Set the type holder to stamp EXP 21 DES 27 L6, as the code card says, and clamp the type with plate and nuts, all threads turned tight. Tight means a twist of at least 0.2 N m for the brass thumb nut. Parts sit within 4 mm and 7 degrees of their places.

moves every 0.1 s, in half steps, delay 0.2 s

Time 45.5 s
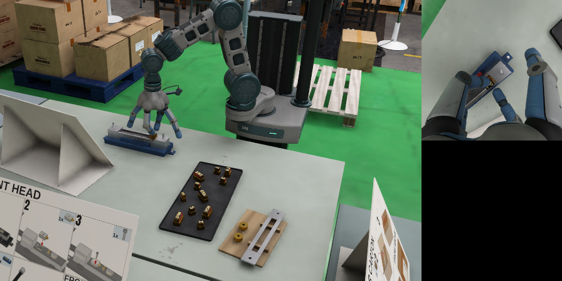C531 R459692598500600500464500407015t500482655i597500656m500516654r402500655e520590611

R605494430502504499500i514500490m500506503r487500491
R604500428499506498500i511500492r489500491
R602502429499506498500t500499501i509500493r490500492
R603502431499504498500
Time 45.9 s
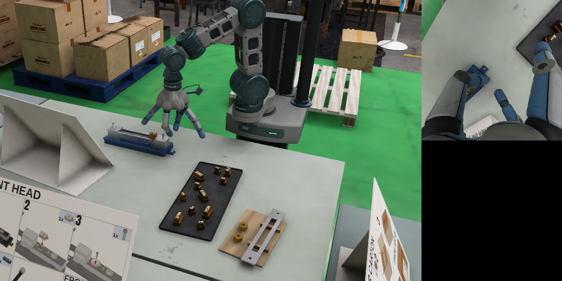C531 R479687585500600500461500408026t500477657i613500647m500522656r386500647e538588609

R600502433499504498500i505500496m500501500
R590508440499504498500
R576520448r499500499
R554538462499502498500
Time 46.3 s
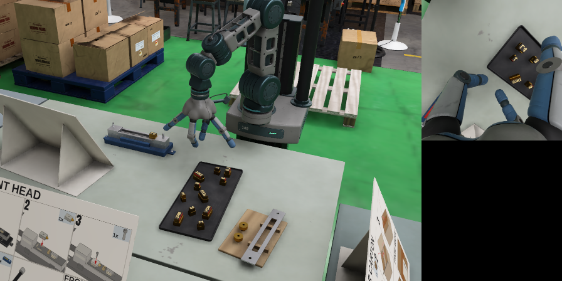C531 R501688569500600500457500410029t500476658i622500640m500524657r377500639e551588609

R534550475
R517550489
R505540497500500500500
R498522501
